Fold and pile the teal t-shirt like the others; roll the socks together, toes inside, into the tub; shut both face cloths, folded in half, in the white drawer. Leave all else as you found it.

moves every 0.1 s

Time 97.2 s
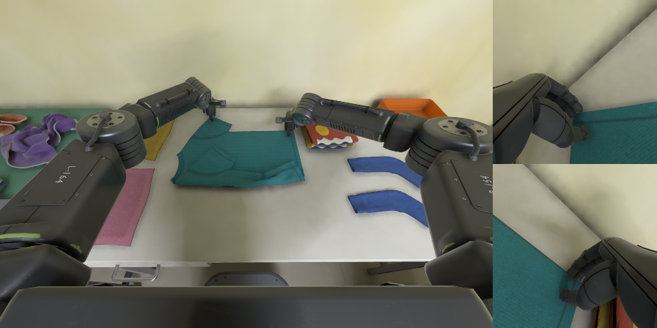C556 R539630381500600499501501600019t513523605i517555605m503555606r489556602l477557592e587565302 L463630402500600500500500400021t513477604i518444606m504444605r490443602l477442592e435568311 E500554

R500508499501500500500 L500508495
hold
L500502497
hold
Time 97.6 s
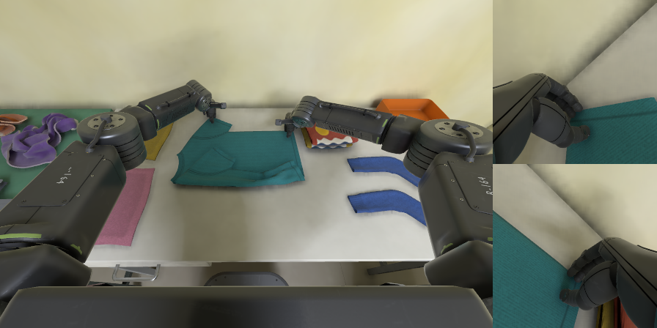C556 R539631381500600500500500600019t513523605i517555605m503555605r489556602l477557592e587566302 L463632402500600500500500400020t513477604i518444606m504444605r490443602l477442592e434569311 E500554

hold
R500502498t500503500i500497500m500497500r500497500l500497500 L500502497t500498500i500504499m500502500r500503500l500503500
R500502497t500506500i500495500m500495500r500495500l500495500 L500502496t500496500i500506499m500505500r500505500l500505500
R500502496i500495500m500495500l500495500 L500502495i500505500l500505500
R500502496t500506500i500494500m500495500r500495500l500495500 L500502495t500497500i500504500m500504500r500505500l500505500
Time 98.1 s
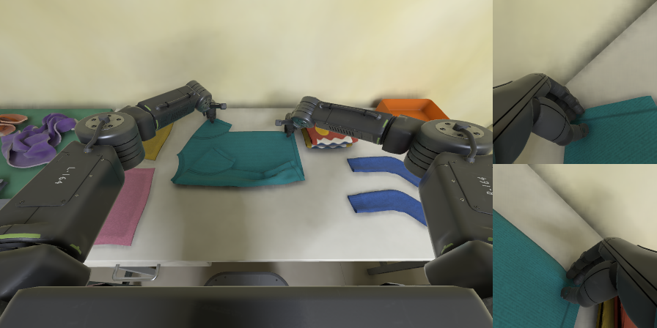C556 R539631381500600500500500600011t512527605i517551606m503551605r489551602l477553592e587566302 L463632401500600500500500400012t512473604i518449605m504449605r490447602l477446592e433569311 E500554

R500502497t500506500i500494500m500494500r500495500l500495500 L499502495t500497500i500504500m500504500r500505500l500505500
R500502497t500506500i500494500m500494500r500495500l500495500 L500502495i500505500m500504500r500505500l500505500
Rt500507500i500494500m500494500r500495500l500495500 Lt500498500m500504500r500505500l500505500
Rt500507499i500493499m500494499r500495500l500495500 Lt500498501i500504500m500504501r500505500l500505500
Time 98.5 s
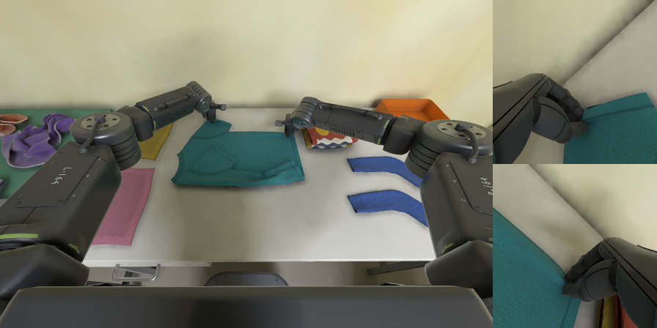C556 R539631380500600500501500600002t512531606i517545606m503545606r489545602l476547592e588566302 L463632400500600500500500400004t512470604i518453605m504453605r490453602l476452592e432569311 E500554

R501502499t500508499i500493498m500494499r500495500l501495500 Lt501498501i500505500m500504501r500505500l500505500
Rt501503499i500493498m500493499r500495500l501494500 Lt501497501i500505500m500504501r500505500l500505500
Rt501514496i500493498m501496498r500495500 Lt501495500i500506499m500505500r500505500l501505500
Rt503529487i499485493m501492495 Lt501494500i500506498m500505500r500505500l501504500
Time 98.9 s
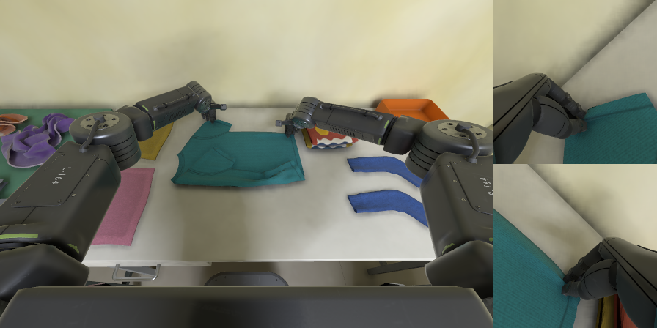C556 R539631380500600500500500600000t513531606i518543606m503543606r489540603l477541592e588566302 L463631400500600500500500400000t512469605i518457606m504458606r490459603l477458592e432569311 E500554

Rt506542476i497478489m502489493 Lt501493500m500505500
Rt506544473i497476487m501488493 Lt502483493i499510496m500504497
Rt507543473 Lt505468483i497518491m501509494
Lt507458472i496524487m501511493
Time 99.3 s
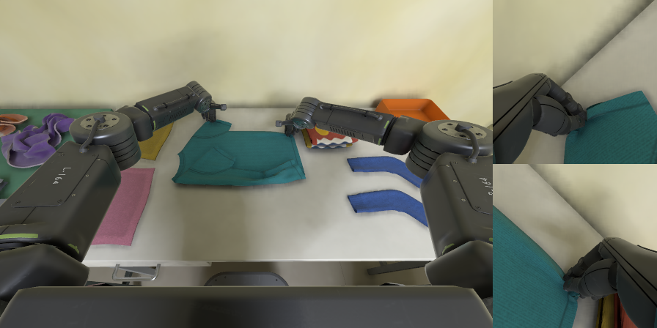C556 R539631380500600500501500600000t513536605i519544606m504542605r489538602l477540592e588566302 L463632400500600500500500400000t512459603i518461604m502462604r490462602l477460592e431569311 E500554

Lt507463475
Lt507470479m502509495
hold
R500502499
R500501499 L499499498
R500498498501500500500 L499494496501500500500
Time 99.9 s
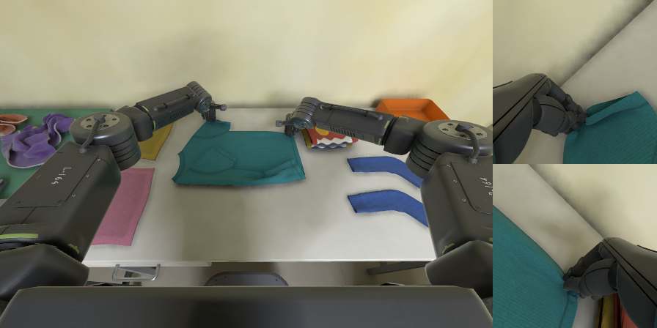C556 R539631380500600500501500600000t514537605i519544606m504542605r489538602l477540592e588566302 L463632400500600500500500400000t512454601i518461604m504463604r490462602l477460592e431569311 E500554

R500494496502500500500 L499487494502500500500e487489499
R500491495503500500500 L500482492503500500500
R500489494503500500500 L500478491503500500500
R500488495503500500500 L500478491503500500500
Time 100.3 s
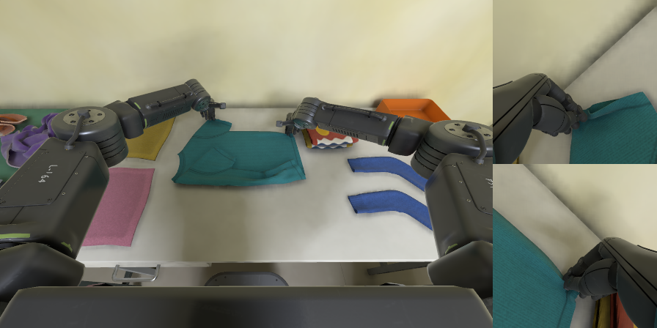C556 R539630378500600502501498600000t514538605i519544606m504543606r489538602l477540592e590566300 L463628398500600502500502400000t512454601i518461604m504463604r490462602l477460592e426565309 E500554

R500489495503500500500 L500480492503500500500
R500492497 L499486494
hold
Lt501507503i499499500m500497501r500496500l500496500
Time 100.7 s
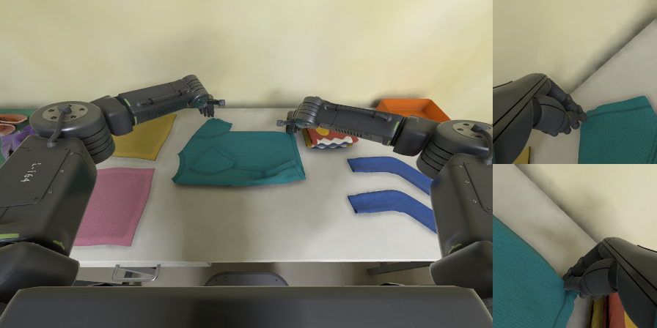C556 R539627378500600505500495600000t514538605i519544606m504543606r489538602l477540592e592565300 L463622396500600505500505400000t512454601i518461604m504463604r490462602l477460592e422562309 E500554

hold
Lt501505503i499500500
Lt502490494i499509496m500502498
Lt501496497i500506498m500500499
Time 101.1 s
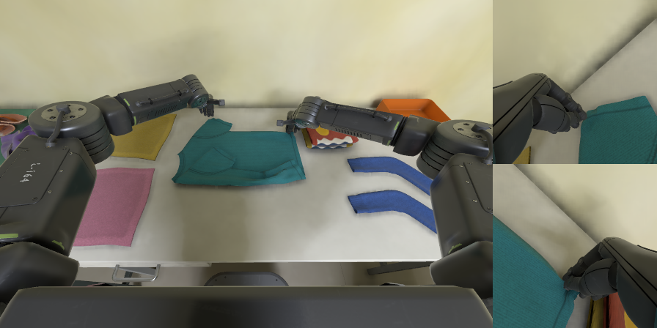C556 R539627377500600505500495600000t514538605i519544606m504543606r489538602l477540592e592565300 L463622396500600505500505400000t512455602i519458605m503461604r490458602l477456592e422562309 E500554

Lt499505500i501501500m500498501
Lt499508502i500498501
Lt498506501i500499500
Lt498504500
Lt498504500
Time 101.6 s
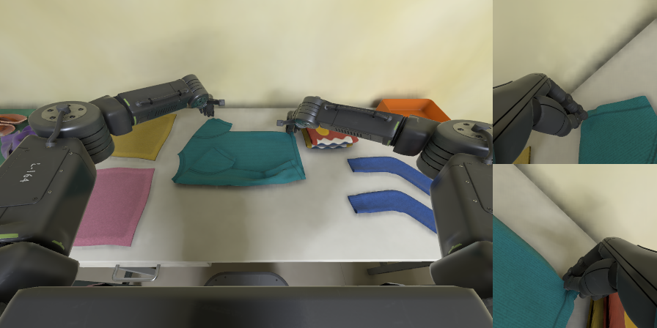C556 R539627377500600505500495600000t514538605i519544606m504543606r489538602l477540592e592565300 L463622396500600505500505400000t512458600i520460605m503462604r490458602l477456592e422562309 E500554

L500500499t498504500i501499500r500499500
L500502500499500500500t497512502i502492502m499490503r499493501l499493501
L501505502t497523502i503481504m499483503r499483501l498485501
L501507502498500500500t496529502i502474504m498475503r500480500l500482500
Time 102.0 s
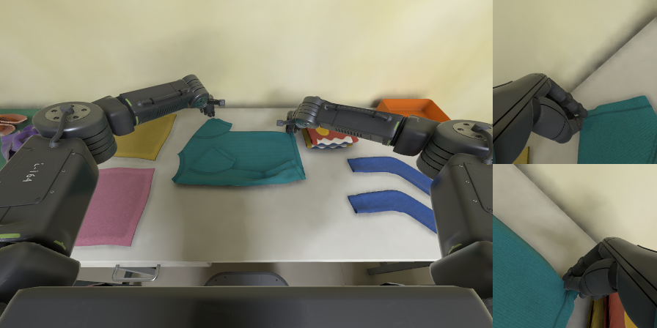C556 R539627378500600505500495600000t514538605i519544606m504543606r489538602l477540592e592565300 L463623397500600504500504400006t510470602i522451607m503452606r489448603l476447593e423562309 E500554

L501507503498500500500t498524502i501480503m500482502
L501507502498500500500i499488500m500488499r501492499l501492499
L501507503498500500500t502504501i499493499m501495499r500496499l501495499
L501508503498500500500i498496499
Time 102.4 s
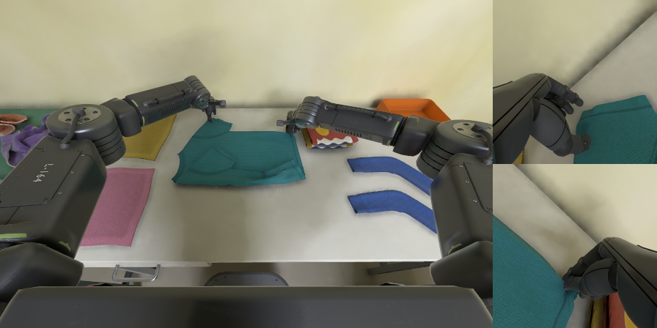C556 R539627377500600505500495600000t514538605i519544606m504543606r489538602l477540592e592565300 L464626398500600502500502400039t510487603i521434608m503436606r490436602l477435592e426564310 E500554

L501507502498500500500i498497499
Lt501499501i498502498l500499500
hold
Lt501499501
L500499499i499501499
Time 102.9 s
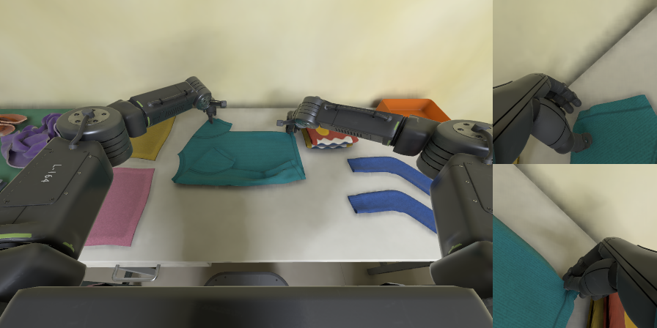C556 R539627377500600505500495600000t514538605i519544606m504543606r489538602l477540592e592565300 L464628399500600500500500400038t511486604i519435606m503436606r489435602l477434592e429565310 E500554

Lt501499501
hold
hold
hold
L500504496
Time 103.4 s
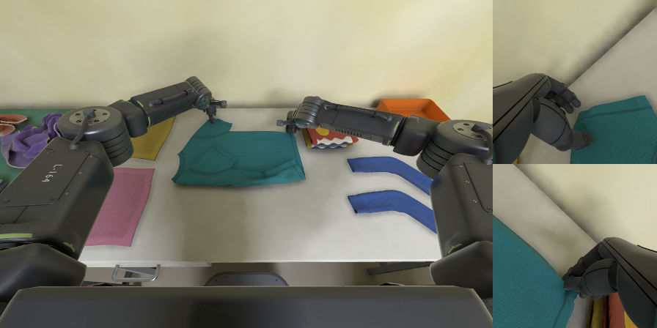C556 R539627377500600505500495600000t514538605i519544606m504543606r489538602l477540592e592565300 L464628399500600500500500400037t512485605i518436606m503436606r489435602l477434592e429565310 E500554

L500508493
L500512491
L499512491
L500509493
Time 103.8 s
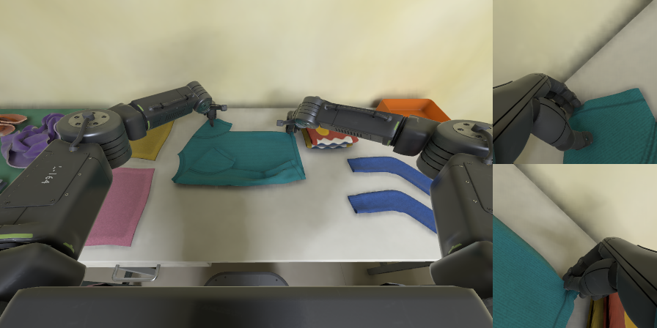C556 R539627377500600505500495600000t514538605i519544606m504543606r489538602l477540592e592565300 L464631397500600500500500400037t512485605i518436606m503436606r489435602l477434592e428567310 E500554

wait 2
Lt501502500
Li499501500
L499502498m501501500
L499502497t501496500i500505500m500505500r500505500l500505500
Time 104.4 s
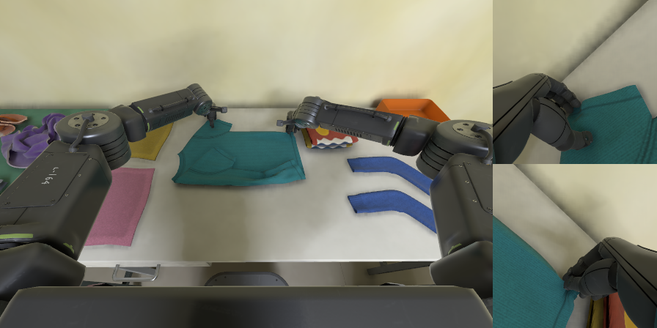C556 R539627378500600505500495600000t514538605i519544606m504543606r489538602l477540592e591565300 L464632397500600500500500400036t512484604i518436605m503436605r489435602l477434592e427567310 E500554

L499502496i500505500
L499502494t500495500i500506500m500505500l500505500
L499502494t500495500i500506500m500505500r500504500l500505500
L499502494t500496500i500506500m500505500r500504500l500505500
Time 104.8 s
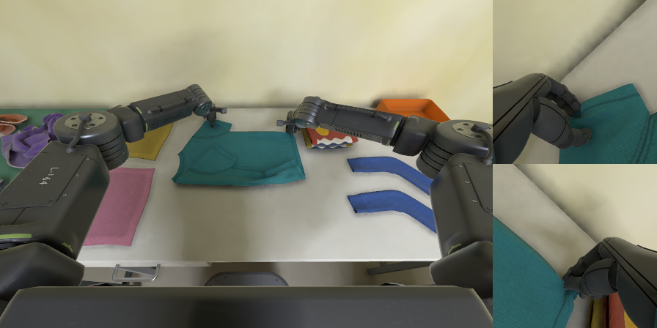C556 R539627378500600505500495600000t514538605i519544606m504543606r489538602l477540592e591565300 L464632396500600500500500400026t513480604i517442606m503441605r489440602l477440592e426567309 E500554

L500502494t500496500i500506500m500505500r500504500l500505500
L500502493t500496500i500506500m500505500r500504500l500505500
L499502493t500496500i500506500m500505500r500504500l500505500
L499502493t500497500i500506500m500505500r500504500l500505500
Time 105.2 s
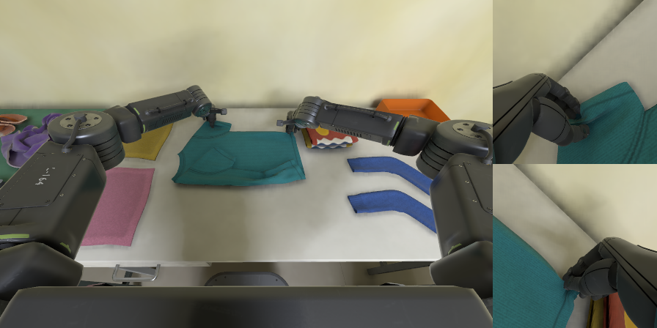C556 R539627378500600505500495600000t514538605i519544606m504543606r489538602l477540592e591565300 L464632394500600500500500400014t512475604i518449606m503447605r489445602l477446592e424567309 E500554

L499502493t500497500i500506500m500505500r500504500l500505500
Lt500497500i500506499m500505500r500504500l500505500
Lt500497500i500507499m500505500r500504500l500505500
L500502497t500497500i500506499m500505500r500505500l500505500
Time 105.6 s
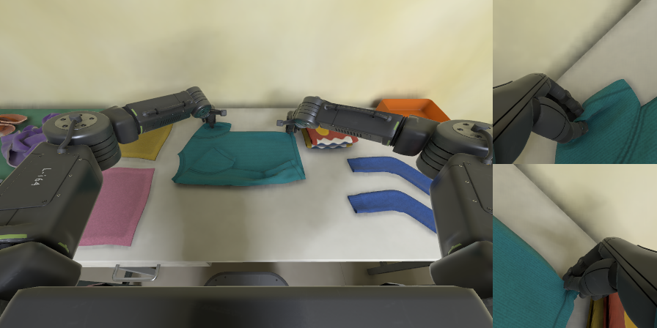C556 R539627378500600505500495600000t514538605i519544606m504543606r489538602l477540592e591565300 L464632393500600501500501400005t512471604i518455605m503453605r489450602l477452592e423567309 E500554

Lt500496500m500505500r500505500l500505500
Lt500496500i500505499m500505500r500505500l500505500
Lt500495500i500505499m500505500r500505500l501505500
Lt501494500m500505500r500505500
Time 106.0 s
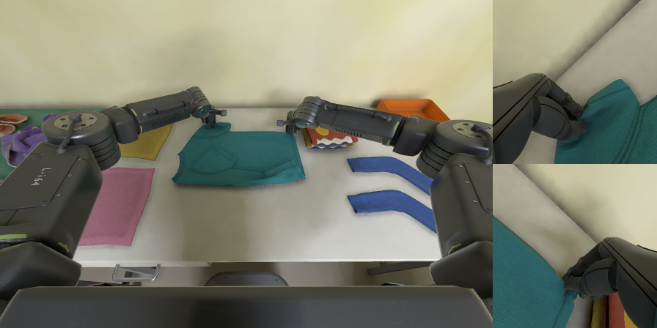C556 R539627378500600505500495600000t514538605i519544606m504543606r489538602l477540592e591565300 L464632393500600500500500400000t512470605i518458606m503458606r489456602l476458592e423567309 E500554

Lt501496499i499502499m500502499r500506500
Lt502481493i498510496m501506497
Lt505467483i497519491m502510494
Lt507459474i497524487m502513493
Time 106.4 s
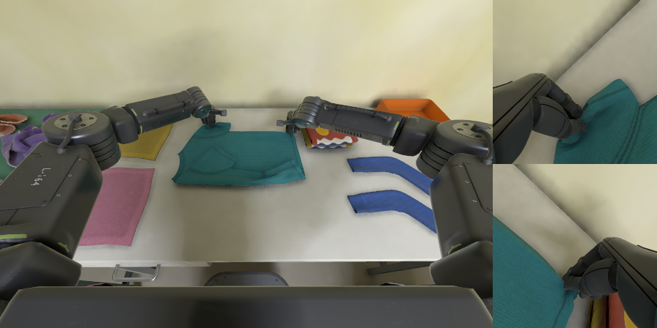C556 R539627378500600505500495600000t514538605i519544606m504543606r489538602l477540592e591565300 L464632393500600500500500400000t511469605i517458606m503458606r489461602l477460592e423567309 E500554

hold
Li497523487
hold
Lm502513493
L499499498t507460475e501497501
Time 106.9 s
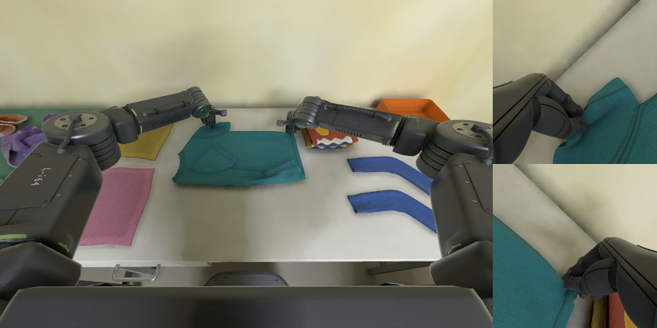C556 R539627378500600505500495600000t514538605i519544606m504543606r489538602l477540592e591565300 L464632393500600500500500400000t512468605i518459605m503459606r489462602l477460592e423567309 E500554

L499494496501500500500
L500490495502500500500
L500486495503500500500
L500484494503500500500
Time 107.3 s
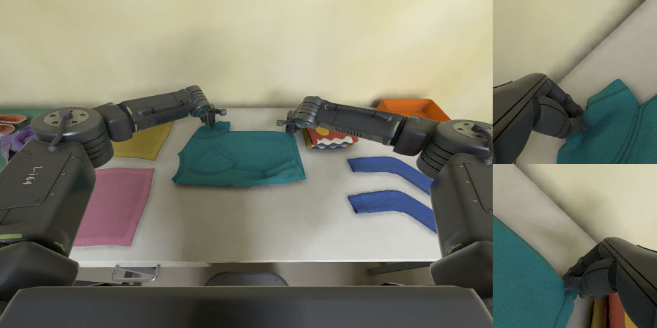C556 R539627377500600505500495600000t514538605i519544606m504543606r489538602l477540592e592565300 L464629391500600502500502400000t512468605i518459605m504459606r489462602l477460592e420564308 E500554

L500483494503500500500
L500486495503500499500
L500491497
hold
